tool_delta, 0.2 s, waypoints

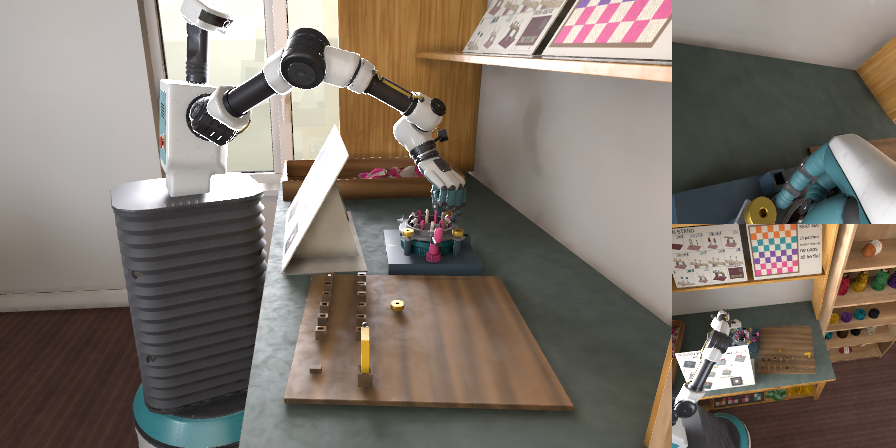R 260 384 1106, 0 100 0, 68 0 -73, 15, tips 15 24 124, 15 64 124, 7 44 74, -10 40 66, -22 39 59. Base. Camera 477, -1 34 94, 100 2 0

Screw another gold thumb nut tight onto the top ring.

R500500500501501500503t500500500i500506501m500500499r500500500l500500499 B500500500
